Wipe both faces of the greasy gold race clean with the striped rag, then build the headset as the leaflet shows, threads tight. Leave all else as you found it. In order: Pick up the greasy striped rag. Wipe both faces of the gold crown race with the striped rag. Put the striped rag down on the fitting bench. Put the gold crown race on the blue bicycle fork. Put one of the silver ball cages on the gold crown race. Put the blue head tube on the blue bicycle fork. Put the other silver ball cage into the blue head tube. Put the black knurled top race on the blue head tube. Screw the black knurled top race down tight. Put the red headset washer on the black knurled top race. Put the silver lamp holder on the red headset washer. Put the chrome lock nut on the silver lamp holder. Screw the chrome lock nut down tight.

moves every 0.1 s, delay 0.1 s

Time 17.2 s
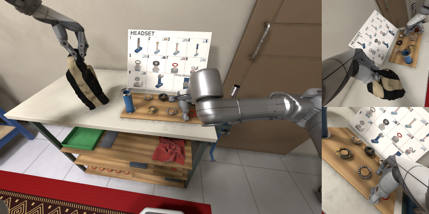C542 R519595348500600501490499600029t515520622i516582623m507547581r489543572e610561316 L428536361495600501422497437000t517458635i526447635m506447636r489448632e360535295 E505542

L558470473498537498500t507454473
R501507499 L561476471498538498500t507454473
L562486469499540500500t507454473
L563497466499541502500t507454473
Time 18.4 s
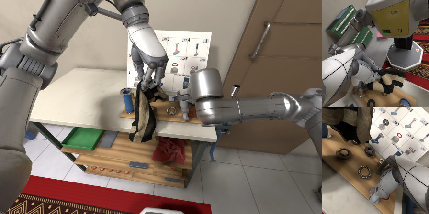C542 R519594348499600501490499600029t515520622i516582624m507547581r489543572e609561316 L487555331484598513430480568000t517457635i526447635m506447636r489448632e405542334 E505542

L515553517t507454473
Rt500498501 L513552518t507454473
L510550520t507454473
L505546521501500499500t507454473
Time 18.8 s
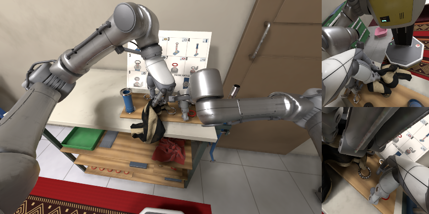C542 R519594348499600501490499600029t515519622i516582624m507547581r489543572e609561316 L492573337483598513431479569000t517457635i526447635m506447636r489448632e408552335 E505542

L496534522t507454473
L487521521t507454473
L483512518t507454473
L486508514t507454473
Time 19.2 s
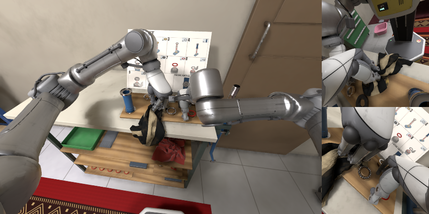C542 R519594348499600501490499600029t515519622i516582624m507547581r489543572e609561316 L489585347484598513430480569000t517457635i526447635m506447636r489448632e406562334 E505542

Rt500499501 L492505508t507454473
Lt507454474
Lt507454474
Ri500503501 Lt507454474
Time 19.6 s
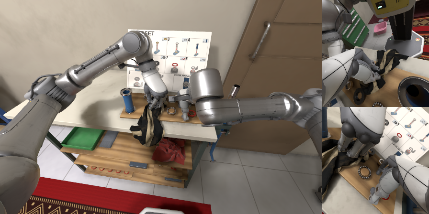C542 R519594348499600501490499600029t515519622i516582624m507547581r489543572e609561316 L487586349484598513430480569000t517457635i526447635m506447636r489448632e405563333 E505542

Lt507455473
Lt507455473
Ri499503501 Lt507455474
Lt507454474
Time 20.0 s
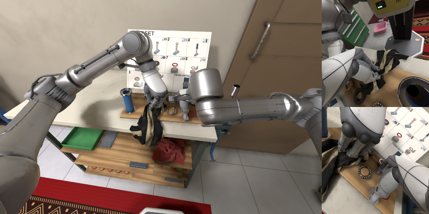C542 R519594348499600501490499600029t515520622i516582623m507547581r489543572e609561316 L487586349484598514430479569000t517457635i526447635m506447636r489448632e405563333 E505542

Ri499502501 Lt507455474
Lt507455474
Lt507455474
Lt507455474
L497502503t507455474
L493501507t507455474
Ri499502502 L494501507500500501500t507455474
L499501501t507455474
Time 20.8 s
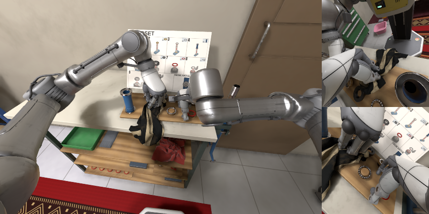C542 R519594348500600501490499600029t515520622i516582623m507547581r489543572e610561316 L485586351484598513430479569000t517457635i526447635m506447636r489448632e404563333 E505542

L505501495t507455474
L510502490t507455474
L510503489t507455474
L508504492t507455473
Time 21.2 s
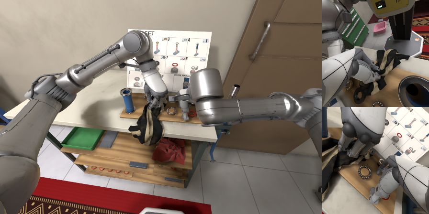C542 R519594348499600501490499600029t515519622i516582623m507547581r489543572e610561316 L487586348484598514431479569000t517457635i526447635m506447636r489448632e405563334 E505542

L501503499t507455473
L495503505t507454473
L491502509t507455474
L489501511t507455474
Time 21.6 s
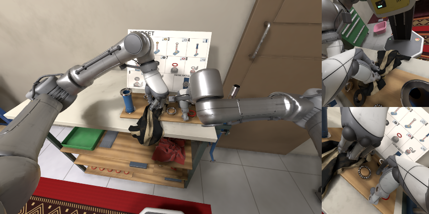C542 R519594348499600501490499600029t515520622i516582624m507547581r489543572e609561316 L487587349484598514431479569000t517457635i526447635m506447636r489448632e405563334 E505542

L492501507t507455474
L498501501t507455474
L505502495t507455474
L510503490t507455474
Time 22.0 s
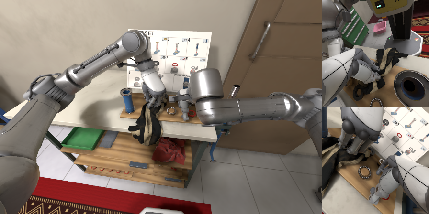C542 R519594348499600501490499600029t515519622i516582624m507547581r489543572e610561316 L485586351484598514431479569000t517457635i526447635m506447636r489448632e404563333 E505542

L510503490t507455474
Rt500499501 L507504492t507455474
L501504498t507455474
L495504505t507454473
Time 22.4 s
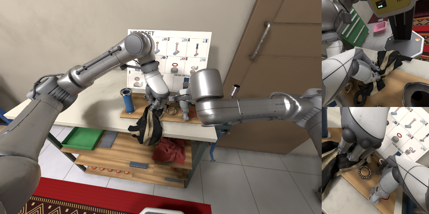C542 R519594348499600501490499600029t515520622i516582624m507547581r489543572e609561316 L488587347483598514431478569000t517457635i526447635m506447636r489448632e406563334 E505542

L491503510t507455473
Rt500499501 L489502511t507455474
L492501507t507455474
L498501501t507455474
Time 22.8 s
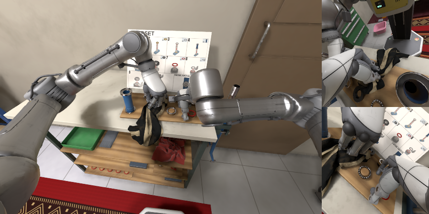C542 R519594348499600501490499600029t515520622i516582624m507547581r489543572e609561316 L485586351484598514431479569000t517457635i526447635m506447636r489448632e404563333 E505542

L504501495t507455474
L509502491t507455474
Rt500500501 L510503490t507455474
Ri500502501 L508504492t507455474
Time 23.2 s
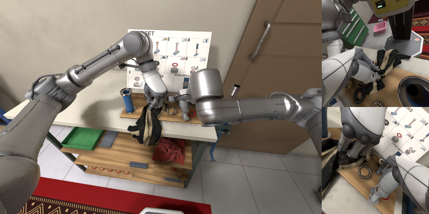C542 R519594348499600501490499600029t515520622i516582624m507547581r489543572e609561316 L488587348483598514431479569000t517457635i526447635m506447636r489448632e405563334 E505542

L501504498t507455474
L495503505t507454473
L490502510t507455474
Ri499501501 L489502511t507455474
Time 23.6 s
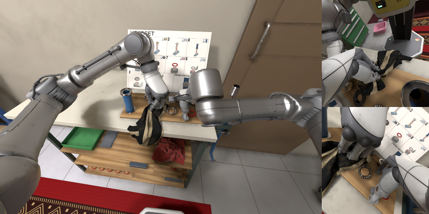C542 R519594348499600501490499600029t515520622i517583623m507547581r489543572e609561316 L487587349484598514431479569000t517457635i526447635m506447636r489448632e405563334 E505542

L492501507t507455474
L498501502t507455474
L504502496t507455474
L509502490t507455474
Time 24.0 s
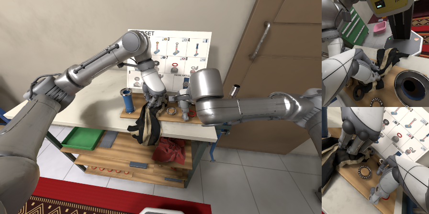C542 R519594348499600501490499600029t515520622i516582623m507547581r489543572e610561316 L486586350484598514431479569000t517457635i526447635m506447636r489448632e404563333 E505542

L510503489t507455474
L507504492t507455474
L501504499t507455474
L495504505t507455474
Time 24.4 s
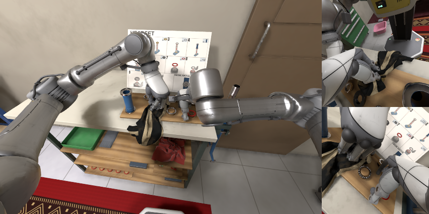C542 R519594348499600501490499600029t515520622i516582623m507547581r489543572e609561316 L488587347483598514431478569000t517457635i526447635m506447636r489448632e406563334 E505542

L491503509t507455474
L489502511t507455474
L492501508t507455474
L497501502t507455474
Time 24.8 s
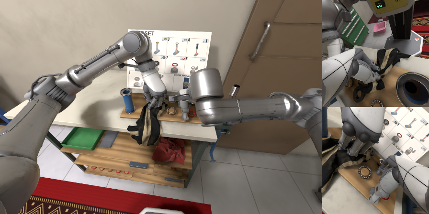C542 R519594348499600501490499600029t515520622i516582623m507547581r489543572e609561316 L485586351484598514431479569000t517457635i526447635m506447636r489448632e404563333 E505542

Ri500501501 L504502495t507455474
L509503490t507455474
L510503490t507455474
L507504493t507455474
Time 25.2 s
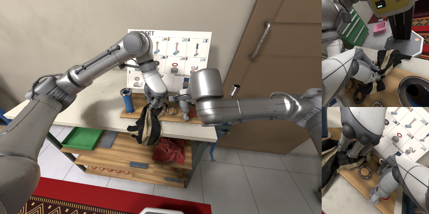C542 R519594348499600501490499600029t515520622i516582623m507547581r489543572e609561316 L488587348483598514431479569000t517457635i526447635m506447636r489448632e405563334 E505542

Ri499500501 L501504499t507455474
L495503504t507455474
L491502509t507455474
L489501511t507455474
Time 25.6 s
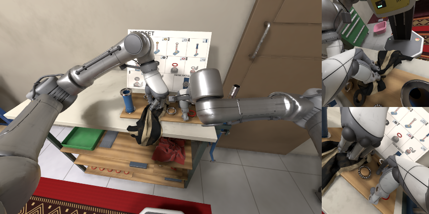C542 R519594348499600501490499600029t515520622i516582623m507547581r489543572e609561316 L487587349484598514431479569000t517457635i526447635m506447636r489448632e405563334 E505542

L492501507t507455474
L498501501t507455474
L505501495t507455474
L509502490t507455474
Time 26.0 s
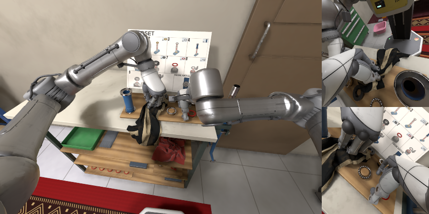C542 R519594348500600501490499600029t515520622i516582623m507547581r489543572e610561316 L485586351484598514431479569000t517457635i526447635m506447636r489448632e404563333 E505542

L510503490t507455474
L507504493t507455474
L501504499t507455474
L495503505t507455474
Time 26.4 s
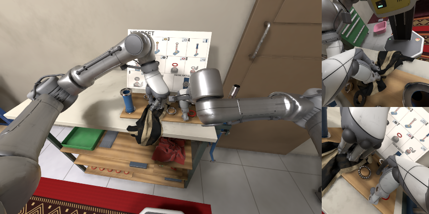C542 R519594348499600501490499600029t515520622i516582623m507547581r489543572e609561316 L488587348483598514431478569000t517457635i526447635m506447636r489448632e406563334 E505542

L491502509t507455474
L489502511t507455474
L492501507t507455474
L497501501t507455474
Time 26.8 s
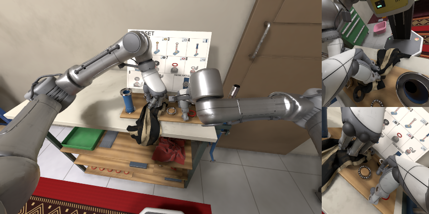C542 R519594348499600501490499600029t515520622i516582623m507547581r489543572e609561316 L485587351484598514431479569000t517457635i526447635m506447636r489448632e404563333 E505542

L504502495t507455474
Rt500501501 L509503491t507455474
L510503490t507455474
Ri499500502 L507504492t507455474
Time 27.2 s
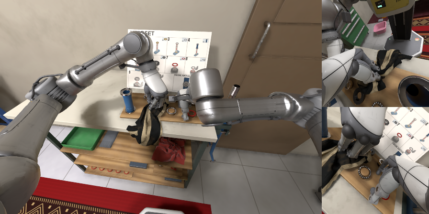C542 R519594348499600501490499600029t515520622i516582623m507547581r489543572e609561316 L487587349484598514431479569000t517457635i526447635m506447636r489448632e405563334 E505542

L501504498t507455474
L495504505t507455474
L491503510t507455474
Ri500500501 L489502511t507455474
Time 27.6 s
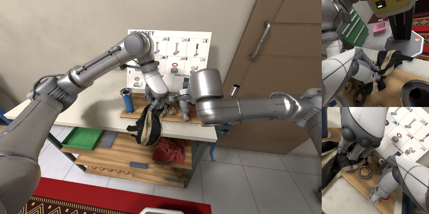C542 R519594348499600501490499600029t515520622i516582624m507547581r489543572e609561316 L487587349484598514431479569000t517457635i526447635m506447636r489448632e405563334 E505542

Rt500504500i500496500m500500498r500500498 L492501507t507455474
Rt500507499i501493499m500500496r500500497 L497501502t507455474
Rt500508499i501492498r500500497 L504502496t507455474
Rt500505499i501494498m500500497r500500497 L509503490t507455474
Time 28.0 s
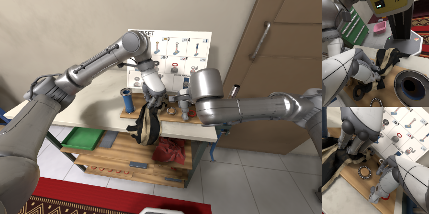C542 R519595348500600501490499600024t515523622i517579623m507547578r489543570e610561316 L485586351484598513431479569000t517457635i526447635m506447636r489448632e404563333 E505542

Rt499500500i500499500m500500497r500500497 L510503489t507455474
Rt499498501i499503501m500500497r500500497 L507503492t507455474
Rt499497501m500500497r500501497 L501504499t507455474
Ri499504502r500501499 L495503505t507455474
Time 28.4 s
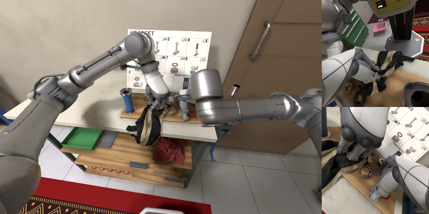C542 R519595347500600501490499600020t516525621i518575621m507547574r489544565e609562316 L488587348483598514431478569000t517457635i526447635m506447636r489448632e406563334 E505542

Rt499496502i499505502m500500501 L493503506t507455473
Rm500500502r500500502 L495503504t507455474
Rm500500503r500500503 Lt507455474
Lt507455474
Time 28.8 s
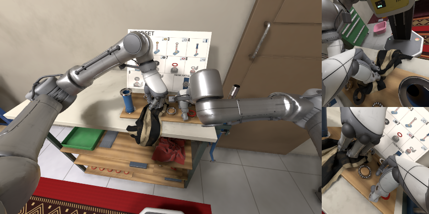C542 R519595347500600501490499600021t516525621i517576622m507547575r489544566e609562316 L487587349484598514431479569000t517457635i526447635m506447636r489448632e405563334 E505542

Rm500500502r500500502 Lt507455474
Rt499495501m500500502 Lt507455473
Lt507455473
Rr500500501 Lt507455474
Ri499505502m500500501 Lt507455474
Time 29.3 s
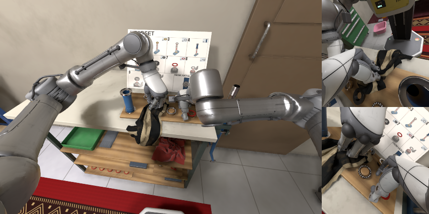C542 R519595347500600501490499600022t515524621i517576622m507547578r489544569e609562316 L487587349484598514431479569000t517457635i526447635m506447636r489448632e405563334 E505542

Lt507455474
Lt507455474
Lt507455474
Lt507455474
L499499499t507455474
Ri499506502m500500501r500499501 L498488497t507455474
Rt499495502r500499502 L498474493t506456475m499514492e496471501
Ri499507502m500500502 L499458487t505463481i493520490m499512494e496457501
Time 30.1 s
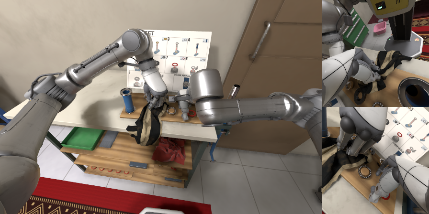C542 R519595347500600501490499600023t515523621i517577622m507547579r489543570e610561315 L486582348484598514431479569000t517457635i526447635m506447636r489448632e404559333 E505542

Rt499495502i499507502 L499447482t504470487i494516493m499509495
Rt499494502i499507502 L498440478t504470486
R500506499t499493502i499507502 L496436477499499500500t504466484i493519491m501510495
Rt499492502i499508503 L494434479499496499500t505462481i492521490m501511494
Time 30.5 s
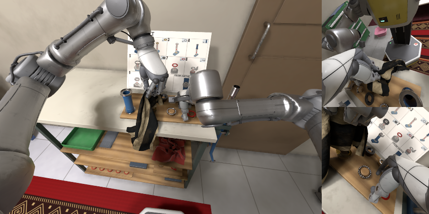C542 R519595348500600501490499600025t515522621i517580622m507547580r489543571e609562315 L485559340484598514430479569000t517457635i527447635m505447636r489448632e404542333 E505542

L487436485498490497500t506458477i491523488m500513493
Rt499492503i499507503 L474439497497480495500t507455474i491525487m498514492
Rt499492503i499508503 L462447510497470492500t507455473e460473473
Ri498508503 L452458522497461490500t506455473i491525486e449482465
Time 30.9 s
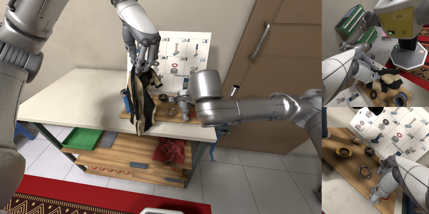C542 R519595348499600501490499600028t515520622i517582623m507547580r489543571e609562316 L478536337487599509417484554000t517457635i526447635m508446636r489448632e399531330 E505542

L446471531497457490500t506455473e447492462
L443485537497457491500t506455474e451499462
R501504499t499493502 L444499540498460494500t506455474i491526486e457503463
R501495499t499493501 L447514542500464497500t506456474e466510470
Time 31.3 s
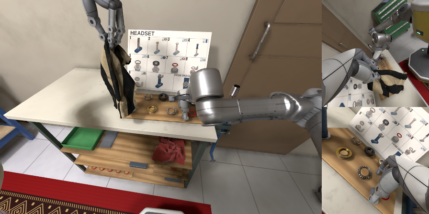C542 R519594348500600501490499600032t514518623i516584625m507547580r489543571e610561316 L454525351499600499400499492000t517456635i526446636m508446636r489448632e375526310 E505542

R497483499t499494501 L452525541501468499500t506456474e473515476
R487470500t500503500i501497500 L457536536501472500500t506456474e476518478
R473468500t501512499i502488498m500500498r500501498 L464544529501477501500t506456474
R456476501t501505498i501495498m500500499r500501500e459471524 L472553521501483501500t506456474
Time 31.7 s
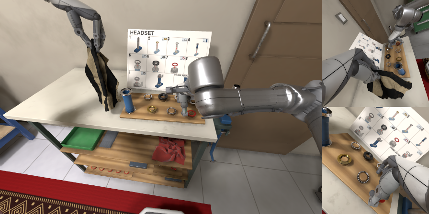C542 R513584348500600500490500600032t514517624i516584625m507547580r489543571e604554320 L436537366501600499412500453000t517456635i526447636m508446636r489448632e364532300 E505542

R447487503t500505500i501495500r500500499e450465523 L479558515501489501500t506456474
R447492503t500497499i500503499m500500501r500500501e450473520 L482559509501493501500t506456474e485519483
R454493502 L481555505501496501500t506456474e486515482
R466495501r500500501 L477548503t506456474
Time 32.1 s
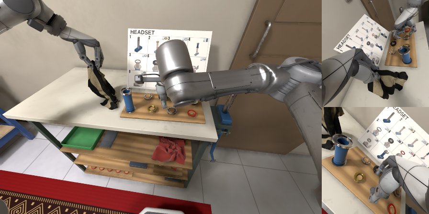C542 R493580349501600500490500600030t514519623i517582624m507547580r489544571e584543328 L427560371500600500418500443000t517456635i526446636m508446636r489448632e358540292 E505542

R478498500 L472542503500499500500t506456474
L469535504t506456474
L467532503t506456474
R501501499 L466531502t506456474
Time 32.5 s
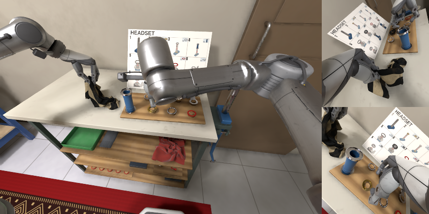C542 R487579349500600500490500600031t514518622i517583623m507547580r489544571e578543329 L415575373501600499419500442000t517456635i526446636m508446636r489448632e353543284 E505542

L466531502t506456474
L465530503t506456474
L468528502t506456474
L475523502t506456474
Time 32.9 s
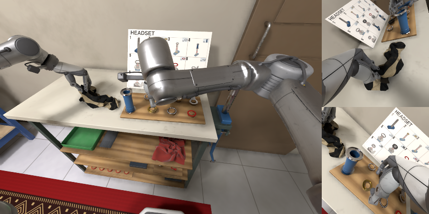C542 R487579349500600500490500600031t514518622i517583623m507547580r489544571e578543329 L400587374501600499419500442000t517456635i526446636m508446636r489448632e351546279 E505542

L483516501t506456474
L492508500t506456474
Lt506456474
Lt505461478i492523488m497513492
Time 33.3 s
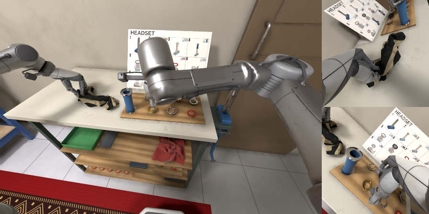C542 R487579349500600500490500600031t514518622i517583623m507547580r489544571e578543329 L396592374501600499419500442000t517456635i526446636m508446636r489448632e350547278 E505542

Lt504468485i493519491m498511494
Lt503476490i495515494m497509496
Lt503477491i495514494m497508496
Lt503477491
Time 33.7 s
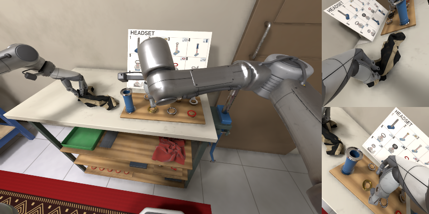C542 R487579349500600500490500600031t514518622i517583623m507547580r489544571e578543329 L396592374500600499419500442000t517457635i529448635m507446636r489448632e350547278 E505542

Lt503477491i493511496m499508496
Lt503477491i494512495
Lt503477491
Lt503477491
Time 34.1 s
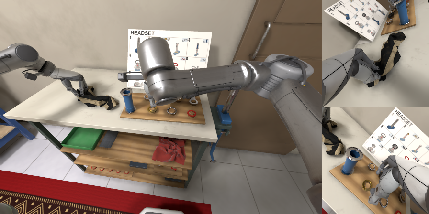C542 R487579349500600500490500600031t514518622i517583623m507547580r489544571e578543329 L396592374500600499419500442000t517457635i525446636m506446636r489448632e350547278 E505542

Lt503477491i496515494
Lt503477491
Lt503477491
Lt503476491
